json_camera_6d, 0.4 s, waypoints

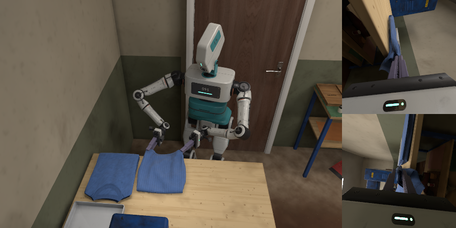R -152 248 1838, -40 59 -70, 3 78 63, 24. L 76 246 1830, -67 48 -56, -3 -77 -63, 3. Base. Camera 1387, -3 -77 -63
{"right": {"position": [-0.152, 0.248, 1.838], "rotation": [-0.915, -0.234, 0.328, 0.027, 0.776, 0.630], "gripper": 0.024}, "left": {"position": [0.076, 0.246, 1.830], "rotation": [0.738, 0.411, -0.536, -0.030, -0.773, -0.634], "gripper": 0.003}, "base": [0.000, 0.000, 0.000]}

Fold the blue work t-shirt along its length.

{"right": {"position": [-0.144, 0.249, 1.838], "rotation": [-0.915, -0.233, 0.328, 0.027, 0.777, 0.629], "gripper": 0.024}, "left": {"position": [0.076, 0.246, 1.830], "rotation": [0.737, 0.410, -0.536, -0.030, -0.774, -0.633], "gripper": 0.000}, "base": [0.000, 0.000, 0.000]}
